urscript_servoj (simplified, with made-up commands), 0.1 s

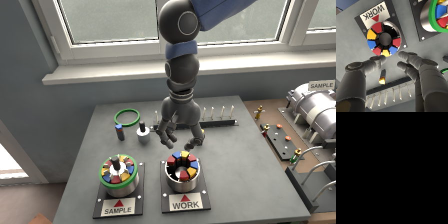R joints 89 34 -114 115 -67 -12 135, 629 -128 122, 2 1 -100, 83 56 2, 30, tips 0 -27 177, 15 26 178, -15 25 178. Torso joints 843. Base. Camera 281 110 593, 67 -39 -63, -53 -85 -4
servoj([1.5556, 0.5885, -1.9903, 2.0087, -1.1715, -0.2118, 2.3607])
rq_move(205)
set_thumb([0.000, -0.027, 0.177])
set_index([0.015, 0.026, 0.178])
set_middle([-0.015, 0.025, 0.178])
set_torso([0.843])
set_base([0.000, 0.000, 0.0000])

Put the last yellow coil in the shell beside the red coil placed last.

servoj([1.5970, 0.6771, -2.0185, 1.9866, -1.1541, -0.1596, 2.1709])
rq_move(204)
set_thumb([0.000, -0.027, 0.176])
set_middle([-0.015, 0.026, 0.178])
set_torso([0.833])
set_base([0.000, 0.000, 0.0002])
